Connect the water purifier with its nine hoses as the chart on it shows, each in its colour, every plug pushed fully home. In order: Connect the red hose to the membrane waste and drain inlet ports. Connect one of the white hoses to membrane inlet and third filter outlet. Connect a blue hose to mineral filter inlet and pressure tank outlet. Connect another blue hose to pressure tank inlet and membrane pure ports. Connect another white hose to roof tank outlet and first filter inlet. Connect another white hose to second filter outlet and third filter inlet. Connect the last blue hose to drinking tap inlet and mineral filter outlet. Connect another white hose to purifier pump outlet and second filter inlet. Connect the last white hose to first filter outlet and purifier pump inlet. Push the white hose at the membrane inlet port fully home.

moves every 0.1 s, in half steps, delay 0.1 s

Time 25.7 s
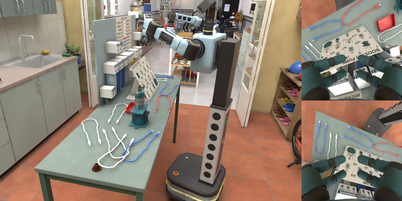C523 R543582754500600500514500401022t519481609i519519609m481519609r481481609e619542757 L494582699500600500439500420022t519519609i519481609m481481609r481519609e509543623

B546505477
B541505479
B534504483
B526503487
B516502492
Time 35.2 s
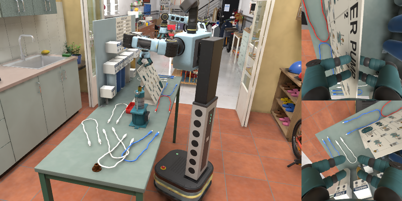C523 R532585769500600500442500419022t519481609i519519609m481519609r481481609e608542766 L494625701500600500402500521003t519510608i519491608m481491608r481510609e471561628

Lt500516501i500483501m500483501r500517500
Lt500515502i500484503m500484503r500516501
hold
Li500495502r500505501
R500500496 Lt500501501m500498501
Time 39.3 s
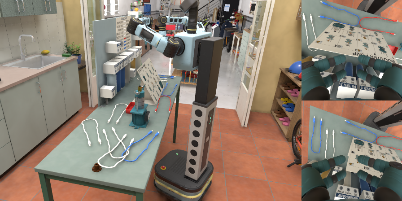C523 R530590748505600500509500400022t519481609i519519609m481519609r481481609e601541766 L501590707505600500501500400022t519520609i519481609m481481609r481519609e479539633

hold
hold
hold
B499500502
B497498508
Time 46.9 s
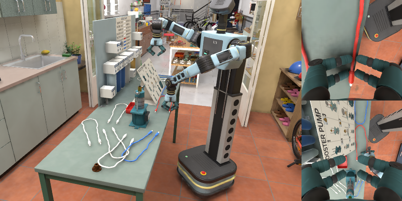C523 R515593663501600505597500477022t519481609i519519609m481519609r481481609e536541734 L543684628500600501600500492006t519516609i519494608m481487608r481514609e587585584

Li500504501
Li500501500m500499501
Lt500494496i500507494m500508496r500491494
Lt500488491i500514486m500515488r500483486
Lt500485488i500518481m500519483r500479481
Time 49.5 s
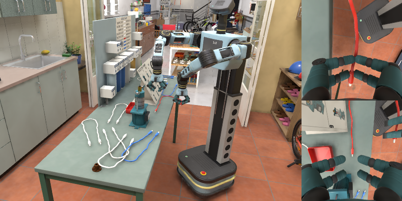C523 R517650622502600506597500475022t519481609i519519609m481519609r481481609e531567688 L563675635500600501600500492000t519513607i519499607m481489606r481511608e588575577

R504556480
R502534489497502500500
R502516494
hold
hold
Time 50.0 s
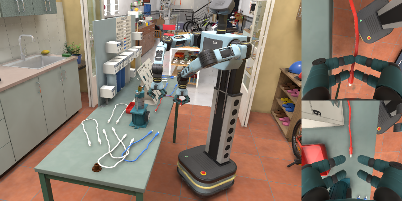C523 R518658619502600505597499474022t519481609i519519609m481519609r481481609e533572685 L563675635500600501600500492000t519513607i519499607m481489606r481511608e588575577

hold
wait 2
R500498503
L500498503
hold
hold
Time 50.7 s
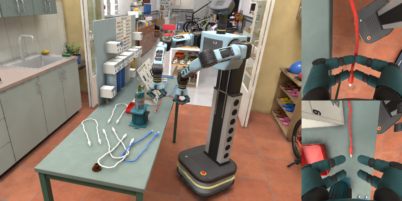C523 R517658619502600504597499474022t519481609i519519609m481519609r481481609e533572685 L563675635500600501600500492000t519513607i519499607m481489606r481511608e588575577

hold
R503514508
R505532515499500502500 L503500500
R506558526497500503500e498524509
R507578532495502503500e498532514
R508590533e502542510
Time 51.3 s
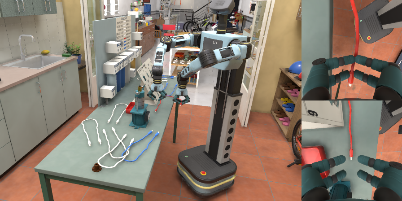C523 R518663621501600504597500474022t519481609i519519609m481519609r481481609e533574686 L563675635500600501600500492000t519513607i519499607m481489606r481511608e588575577

R508594531496502502500e507546504
R506584521e513550498
R504570511e516548490
R505550504
R504532501
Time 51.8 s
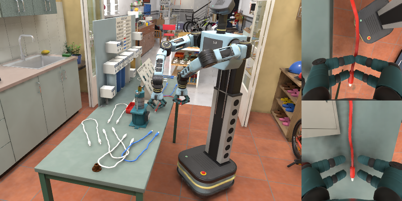C523 R518682626501600502596500473022t519481609i519519609m481519609r481481609e534583687 L563675635500600501600500492000t519513607i519499607m481489606r481511608e588575577

R502516501
R503516503t500505500i500495500m500496501r500504501
Ri500496501
Ri500496501r500504501
Rt500504501i500496501m500497501r500504501
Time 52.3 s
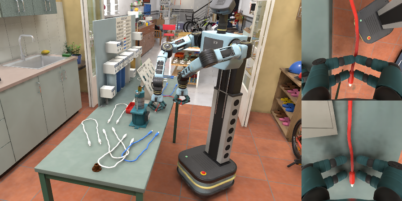C523 R519685626500600501596501473013t519486608i519515608m481515607r481485607e535586686 L563675635500600501600500492000t519513607i519499607m481489606r481511608e588575577

Rm500497502r500503502
Rt500503502i500497502m500497502r500503502
Rt500503502i500497502m500502502r500498502
Rt500504502i500497502m500503502
Ri500496502
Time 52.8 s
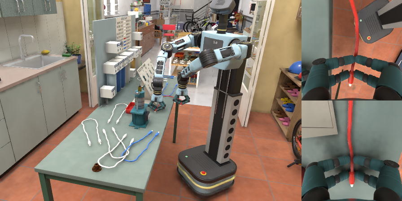C523 R518685626500600501596501473003t519491608i519510608m481513607r481488607e535586686 L563675635500600501600500492000t519513607i519499607m481489606r481511608e588575577

Rt500499501i500501501m500501502r500499502
Rt500504497i500492495m500492496r500508496
Rt500509492i500485488m500484489r500515489
Rt500513489i500481483m500481484r500519484
Rt500512490
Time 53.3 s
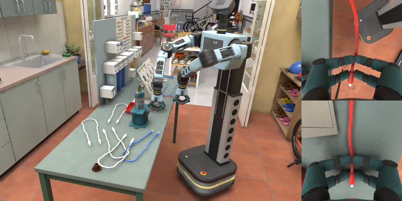C523 R518685626500600501596501473000t519492607i519508607m481512606r481489606e535586686 L563675635500600501600500492000t519513607i519499607m481489606r481511608e588575577

Rm500483486
Ri500483485
R503504503
R503492503 L500498500
R503468503 L500490500
R503440503 L502476501
R504412501 L503456503
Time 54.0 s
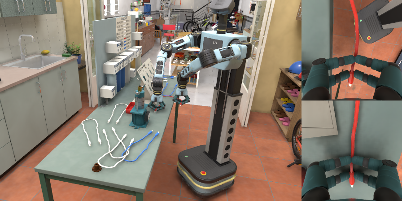C523 R518684626500600501596500473000t519493607i519507606m481511606r481489606e535585686 L563674635500600501600500492000t519513607i519499607m481489606r481511608e588575577

R504398501e479434521 L503438503
R504394501e483432520 L502426501e502454486
R502398501e487436521 L503424500
R502412501 L501432498
R502432501 L502450501
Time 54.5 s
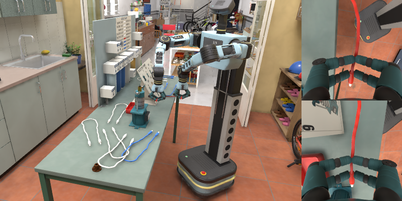C523 R519664626500600501596501473000t519493607i519507606m481511606r481489606e530572692 L563662635500600501600500492000t519513607i519499607m481489606r481511608e589567574

R503454500 L502468501
L502484501
hold
L503498500
hold
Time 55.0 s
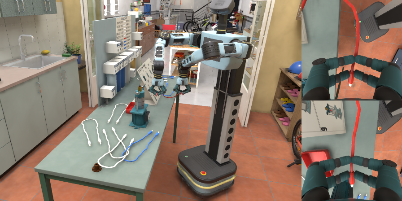C523 R519655626500600501596500473000t519493607i519507607m481511606r481489606e530567694 L563655635500600501600500492000t519513607i519499607m481489606r481511608e590563573

hold
R499486502500502500500 L502486501500502500500
R495468503500504500500 L500468500500504500500
R486442504500506500500 L499440502500508500500
R478418507500510500500e497460516 L497414503500512500500e512454492
R468388510500514500500e499448520 L497384503500518500500e519440487
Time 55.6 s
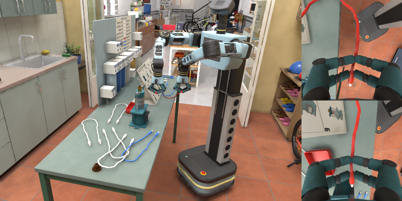C523 R517650626500600501596500471000t519493607i519507607m481511606r481489606e529565695 L562650635500600501600500490000t519513607i519499607m481489606r481511608e591560572

R462366510500516500500i500483484e503440521 L496360502500520500500e523434488
R460352510500518500500e506440521 L494346500500524500500e527434487
R461348514500520500500e510440516 L494342495498526499500e529438488
R470346519500522500500e511440520 L492344485498528499500e533444486
R484348528502524501500e513440525 L489348470498532499500e536452483
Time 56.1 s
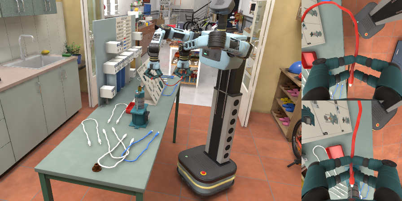C523 R509623629500600501592500460000t519493606i519507607m481511606r481489606e530552701 L561621635499600501597501475000t519513607i519499607m481489606r481511608e596547569

R503350539503528500500e517438536 L485352450498534499500e539460476
R520354551501532498500e519438545 L482358435498538499500r500480482e541468474
R536360560501534498500e523440556 L480364419498540499500e539474476
R545364565501536498500e526446559 L478372415498542499500e537478479
R544380562501534498500e525452553 L480386419497540500500
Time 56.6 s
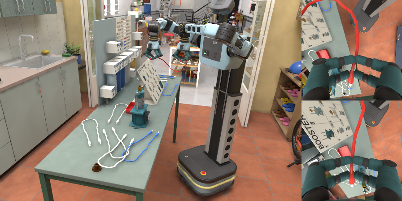C523 R510591637500600500581500442000t519493606i519507607m481511606r481489606e533538710 L557590624500600501587501451000t519513607i519499607m481489606r481511608e605538564

R540398555501530498500 L483402430497534500500
R530422542501522498500 L487426447497524500500
R522446530501514498500 L491450461497518500500
R513470516501508498500r500518485 L495472478
R508486507t500511491
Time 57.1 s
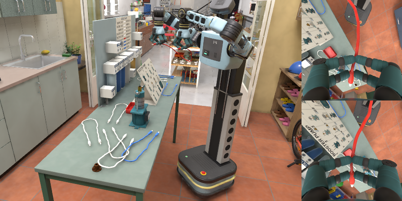C523 R517571648500600500568500427000t519493606i519507607m481511606r481489606e538530720 L553571610500600500574501433000t519513607i519499607m481489607r481511608e610534561

hold
Rm500482485
hold
hold
hold
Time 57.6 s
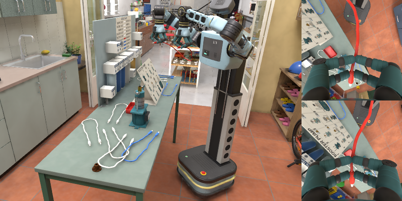C523 R518569649501600500567500426000t519493606i519507607m481511607r481489607e538530721 L553569609499600500573500431000t519513607i519499607m481489607r481511608e610534562

Rm500482484r500518484
B502500496
B506498483
L500500500 B512496465
B518495450
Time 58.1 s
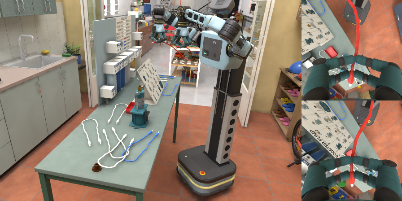C523 R516569652500600501565500424000t519493606i519507607m481511607r481489607e538530722 L550569611499600500570500429000t519513607i519499607m481489607r481511608e606534562

B522494441
B523494438
B521494442
L511496502500500500500 B517495452
B512496467
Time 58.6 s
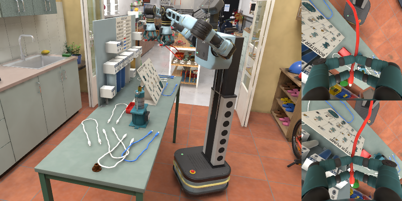C523 R502570677501600500547500412000t519493606i519507607m481511607r481489607e541530740 L526570630500600500553500416000t519513607i519499607m481489607r481511608e574534569

B505498485
B501500496
L505500493
B501500499
B501500497
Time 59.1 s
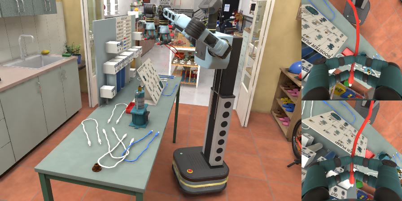C523 R502569683501600500543500410000t519493606i519507607m481511607r481489607e542530746 L524569634500600500550500413000t519513607i519499607m481489607r481511608e565534573

B502499495
B502499494
B502499494
B503500493
R505498498 B503500491
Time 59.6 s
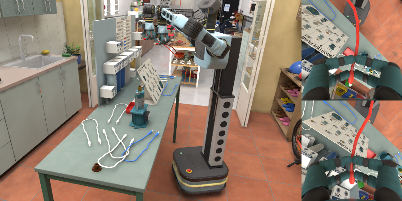C523 R500569686501600500541500409000t519493606i519507607m481511607r481489607e543530747 L522569637500600500548500412000t519513607i519499607m481489607r481511608e562534574

B503499490
B504499490
B504499489
B504499488
B505499488
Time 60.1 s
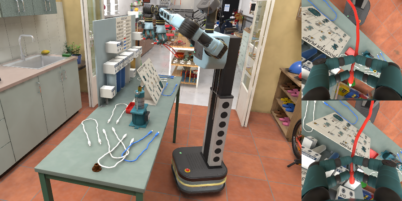C523 R499569690501600500537500407000t519493606i519507607m481511607r481489607e544530750 L519569641500600500544500410000t519513607i519499607m481489607r481511608e556534577

Ri500482483 B505499487
B505498486
B505498485
B506499485
B506499484
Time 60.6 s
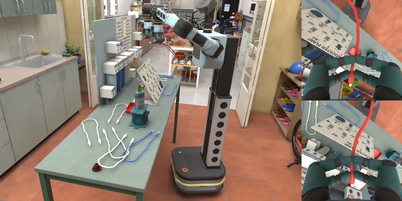C523 R498569697501600500532500405000t519493607i519507607m481511607r481489607e545530754 L515569647500600500540500408000t519513607i519499607m481489607r481511608e549534580

B506498483
B506498483
B506499483
B506499483
B506498483
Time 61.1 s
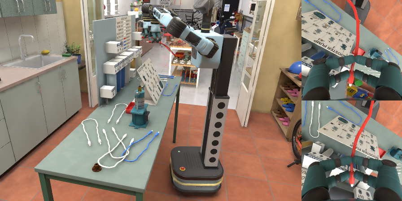C523 R497569705501600500526500404000t519493606i519507607m481511607r481489607e548530759 L510569654500600500534500406000t519513607i519499607m481489607r481511608e540534585

B507498482
B507498482
B507498482
B506499482
B506499482
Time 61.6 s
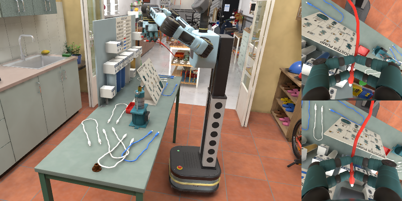C523 R496569714501600500520500402000t519493606i519507607m481511607r481489607e550530765 L506569662500600500527500404000t519512607i519499607m481489607r481511608e531534591

B506498482
B507498482
B507499483
Lm500519484 B506499483
B506498483
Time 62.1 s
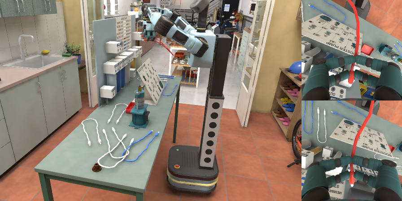C523 R496569723501600500513500401000t519493606i519507607m481511607r481489607e553530769 L502569670500600500521500402000t519512607i519499607m481489607r481511608e523534598

B506498484
Lr500480481 B506498484
B506499484
B505499485
Li500517482 B505499486
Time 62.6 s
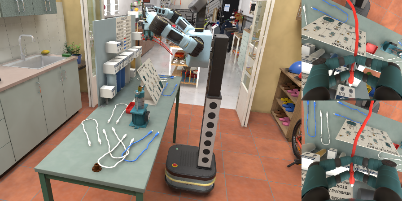C523 R496569731501600500507500400000t519493606i519507607m481511607r481489607e557530774 L500569678500600500515500401000t519512607i519499607m481489607r481511608e516534605

B505499487
Li500517481 B505499487
B504498488
B504499489
B504499490
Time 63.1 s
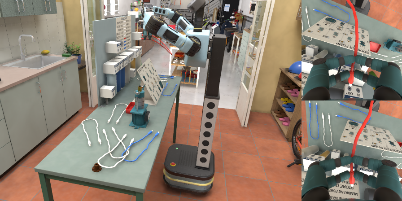C523 R497569737501600500502500400000t519493606i519507607m481511607r481489607e559530777 L498569684500600500510500400000t519512607i519499608m481489607r481511608e510534610

B504499490
B503499491
B502500492
B502500494
B502499495
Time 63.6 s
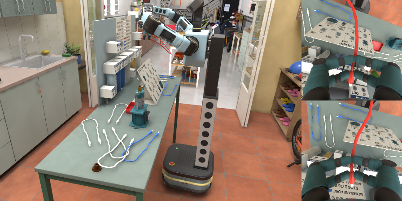C523 R497569741501600500499500400000t519494606i519507607m481511607r481489607e562530780 L496569688500600500507500400000t519512607i519499608m481489607r481511608e506534614

B502499495
Rt500511491 B502500496
B501500497
hold
B501500498
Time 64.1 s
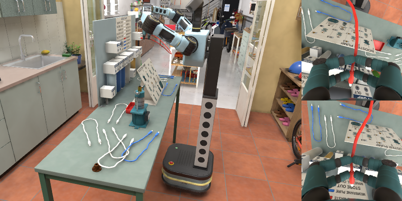C523 R498569743501600500497500400000t519494606i519507608m481511607r481489607e562530781 L496569690500600500505500400000t519512607i519499608m481489607r481511608e504534616

B505499487
B511497470
B516495455
B518495450
B517495454
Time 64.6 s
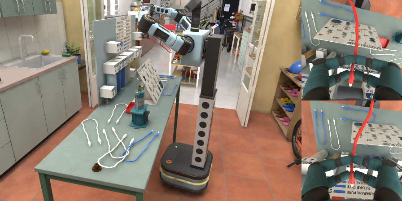C523 R501569755501600500487500401000t519494606i519507608m481511607r481489607e567530785 L494569702500600500495500400000t519512607i519499608m481489607r481511608e496534627

B512497469
B504499487
hold
hold
hold
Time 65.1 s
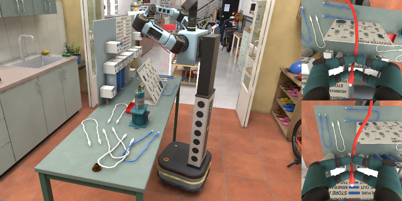C523 R504569765500600500480500402000t519494606i519507608m481511607r481489607e575530791 L493569713499600500487500401000t519512607i519499608m481489607r481511608e488534639

L495502505
hold
hold
hold
hold
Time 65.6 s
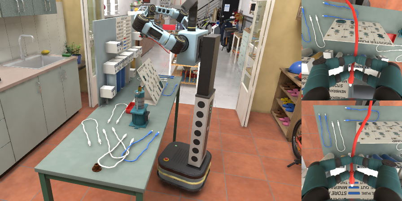C523 R503570765501600499480500402000t519494606i519507608m481511607r481489607e574530791 L492569713500600500488500401000t519512607i519499608m481489607r481511608e488534639

hold
hold
hold
hold
R502512500 L502510500
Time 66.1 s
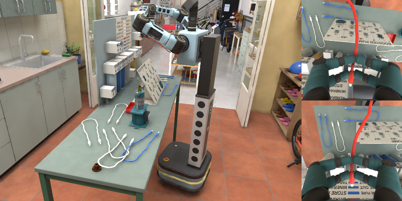C523 R504569765501600500480500402000t519494606i519507608m481511607r481489607e574530791 L493569713500600500488500401000t519512607i519499608m481489607r481511608e488534639

R500528500 L503524497
R497554503 L503548497
R492580508 L502570500
R486610511e490536517 L500596500
R483632514e488542517 L500610502
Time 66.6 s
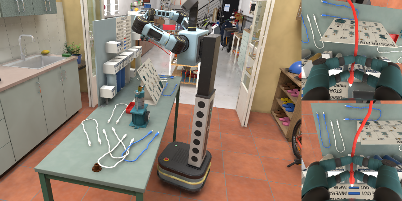C523 R503580766501600500480500402000t519494606i519507608m481511607r481489607e573533792 L493578713499600500488500401000t519512607i519499608m481489607r481511608e487537638

R482646512e479550515 L502608501500502500500
R482652510e474556512 L504596499
R479654509e467560508 L503572497
R477656507e461562501 L503550497
R472656504t500511491e453564492 L501528498
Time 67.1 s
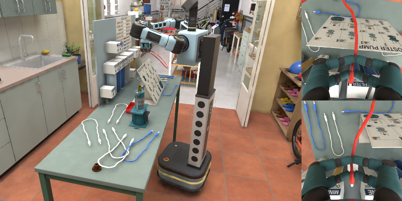C523 R498611769502600500480500402000t519494606i519507608m481511607r481489607e569544795 L493599714499600500487499401000t519512607i519499608m481490607r481511608e483546638

R469656501500502502500e447572486
R469654499e446576480
R469654499e447580473
R469646499e451578468
R471634501
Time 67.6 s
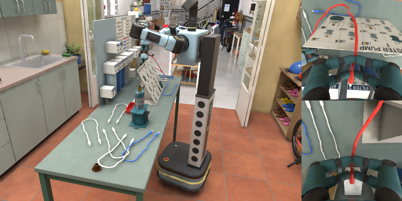C523 R490648769502600499479500402000t519494606i519507608m481511607r481489607e556562791 L493601714499600500487500401000t519512607i519499608m481490607r481511608e483547638

R475612500
R481588498
R487558499
R493534497
R498516499
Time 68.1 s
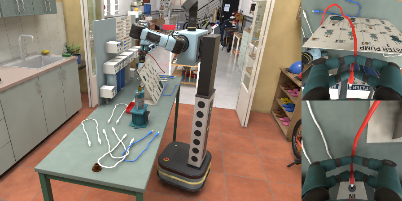C523 R486665770502600499479500402000t519494606i519507608m481511607r481489607e551573786 L493601714499600500487500401000t519512607i519499608m481490607r481511608e483547638

hold
R502500500
hold
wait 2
R500498500500498500500
R497496503500496498500
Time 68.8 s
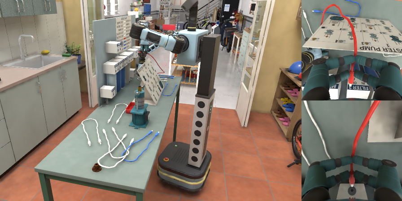C523 R486667770501600500479500402000t519494606i519507608m481511607r481489607e551574785 L493601714500600500487500401000t519512607i519499608m481490607r481511608e483547638

R491494504500494498500
R483494506
R479496505
R476498504
R476498504
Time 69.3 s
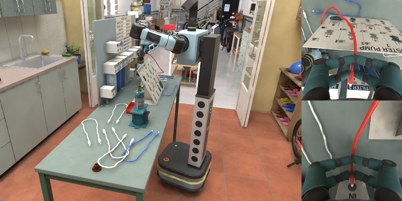C523 R482666771502600499482500402000t519494606i519507608m481511607r481489607e549576783 L493601714499600500487500401000t519512607i519499608m481490607r481511608e483547638

R476498504
R478498503
hold
hold
R486500503
